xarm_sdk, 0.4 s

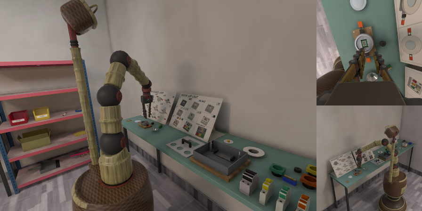R 477 387 105, 1 13 -99, 98 -18 -1, 26. Base. Camera -177 -697 484, 57 79 -23, 80 -59 -7
arm.set_servo_cartesian([476.6, 386.8, 105.0, -179.4, -7.2, 79.7])
arm.set_gripper_position(166)
base.move(0.0, 0.0, 0.0)

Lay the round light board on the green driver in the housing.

arm.set_servo_cartesian([489.4, 290.6, 128.9, -190.1, -22.4, 64.2])
arm.set_gripper_position(196)
base.move(0.0, 0.1, 0.0)
